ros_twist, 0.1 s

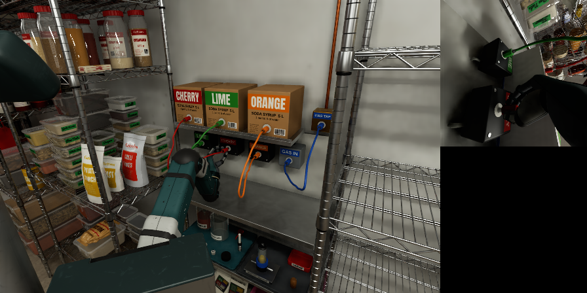R 684 -375 1035, 40 -86 33, 59 52 62, 13, tips 14 32 125, 24 58 125, 6 62 125. Base. Camera -401 -64 1513, 90 -24 -37, -28 -96 -4

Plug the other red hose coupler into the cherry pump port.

twist: {linear: {x: -0.013, y: 0.014, z: -0.002}, angular: {x: 0.00, y: 0.00, z: 0.00}}
gripper: {position: 0.000}
thumb: {thumb_x: 0.000, thumb_y: 0.000, thumb_z: 0.000}
index: {index_x: 0.000, index_y: 0.000, index_z: 0.000}
middle: {middle_x: 0.000, middle_y: 0.000, middle_z: 0.000}
cmd_vel: {linear: {x: 0.000, y: 0.000}, angular: {z: 0.00}}
